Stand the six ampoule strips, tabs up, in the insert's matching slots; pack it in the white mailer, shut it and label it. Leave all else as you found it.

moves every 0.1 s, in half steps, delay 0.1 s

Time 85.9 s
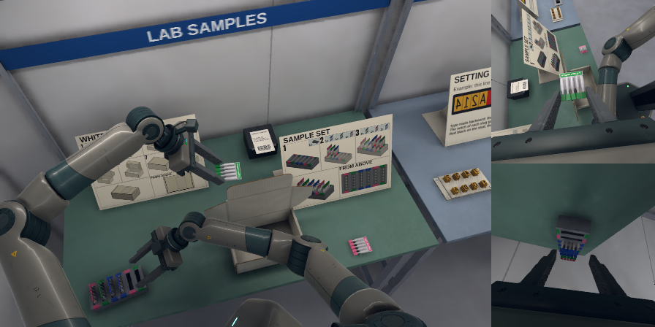C554 R408797358428564472539504408074e541756354 L474719399557582507512500401056e375678336

R643480515514494478500
R645482514513494476500
R647486514512494474500
R647488514511494473500
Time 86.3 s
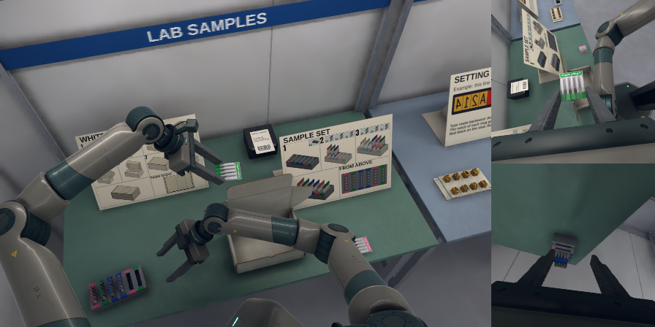C554 R431794360437574476542506410080e559752360 L474719399557582507512500401056e375678336

R647490514511496471500
R649492513512496468500e586448527
R650494515511498466500
R649494519511498466500
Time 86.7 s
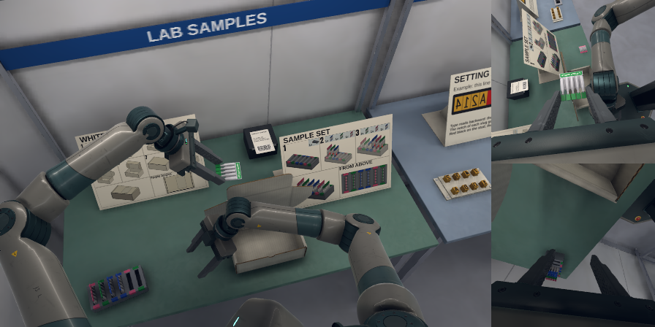C554 R456792362451585480545505411080e574744364 L474719399557582507512500401056e375678336

R650496523511500464500
R650496528511500464500
R649496532510502462500
R647498537512502462500e561446510
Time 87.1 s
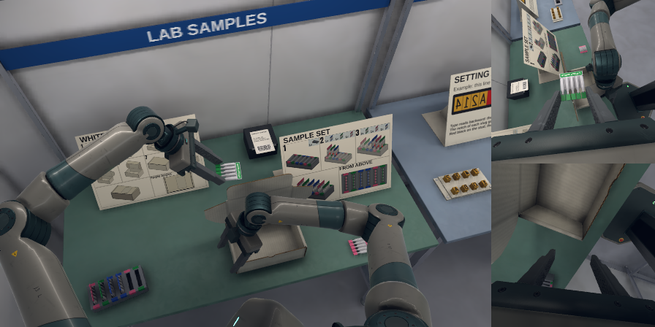C554 R481792366468594487545502411080e587736365 L474719399557582507512500401056e375678336

R646498542511504460500e554448508
R646498546511504460500e553448507
R645498548511506460500e549454502
R643500551511508460500e547458500
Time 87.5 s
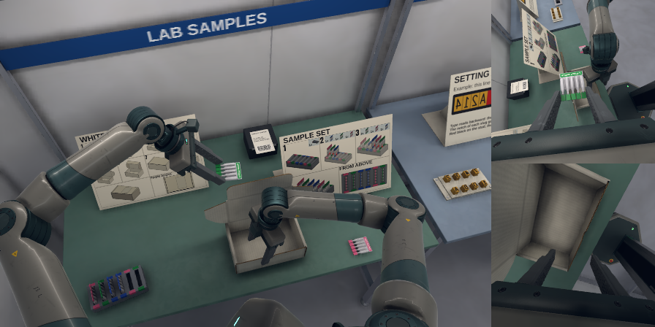C554 R505792373489599493543498410080e597728365 L474719399557582507512500401056e375678336

R643504549514508461500e543464495
R644508547514510461500
R644514540514510461500
R644520534514512461500
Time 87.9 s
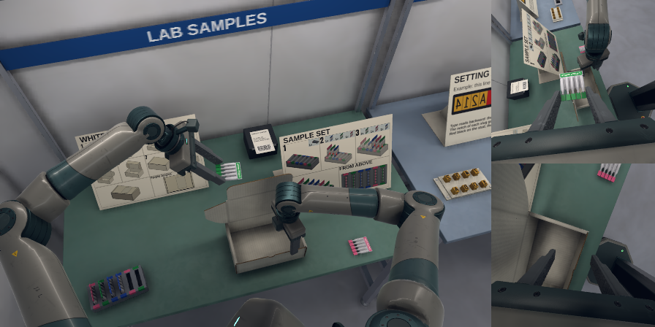C554 R529793381511599500538496408080e606722363 L474719399557582507512500401056e375678336

R643528526514512461500
R643534519514512463500
R642540511514512463500e540498475
R639544504515512465500e537500474
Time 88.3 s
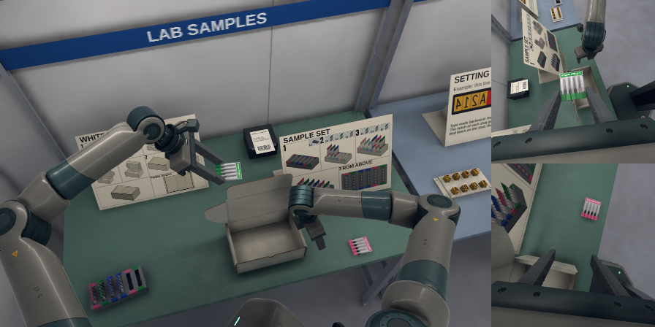C554 R553798386532594506530496405080e614721359 L474719399557582507512500401056e375678336

R637550498517512464500
R635552492518512466500
R609544491513510472500
R568526493
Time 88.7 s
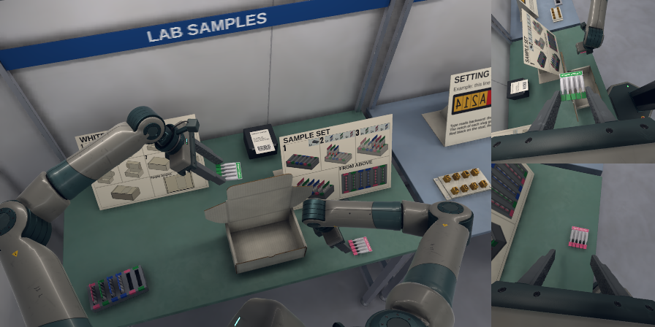C554 R577807386551585511523499403080e620723353 L474719399557582507512500401056e375678336

R527510497504502492500
hold
hold
hold
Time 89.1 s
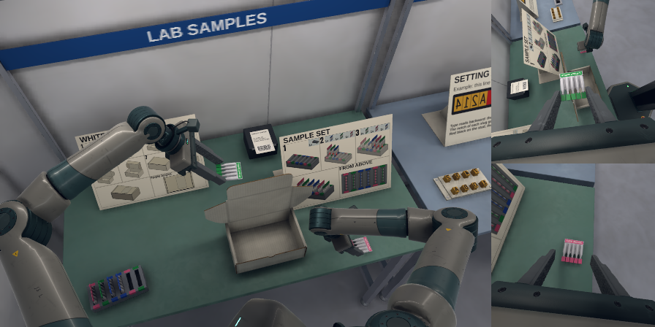C554 R583809385556582512521500402080e621723352 L474719399557582507512500401056e375678336

hold
hold
R497498497
R495498498
hold
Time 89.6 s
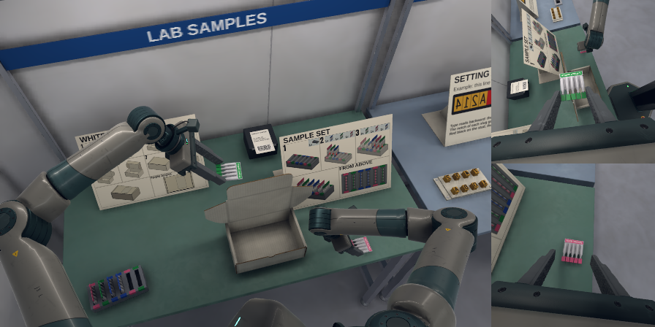C554 R582809385556582512521500402080e620724352 L474719399557582507512500401056e375678336

hold
hold
R506520498500500500494
R511542500
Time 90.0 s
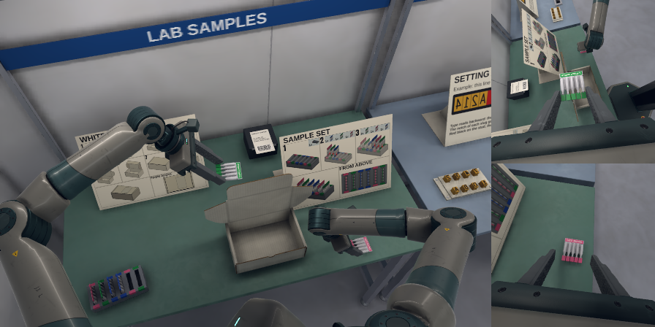C554 R582810385556582512521500402073e620724352 L474719399557582507512500401056e375678336

R515554499
R513550502502502499497
R510538499
R506528500
